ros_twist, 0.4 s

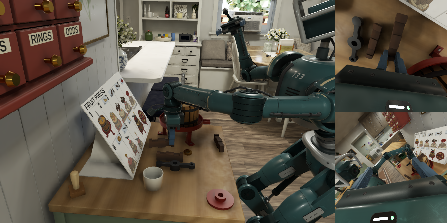R 325 -323 446, 30 95 -7, 86 -30 -41, 110. L 567 107 55, 1 1 -100, 18 -98 -1, 19. Base. Camera 520 965 550, 7 -92 -40, -100 -8 2

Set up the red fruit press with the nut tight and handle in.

right_twist: {linear: {x: 0.000, y: 0.000, z: 0.000}, angular: {x: 0.00, y: 0.00, z: 0.00}}
right_gripper: {position: 0.110}
left_twist: {linear: {x: -0.078, y: 0.029, z: 0.204}, angular: {x: -0.01, y: 0.00, z: -0.13}}
left_gripper: {position: 0.000}
cmd_vel: {linear: {x: 0.000, y: 0.000}, angular: {z: 0.000}}
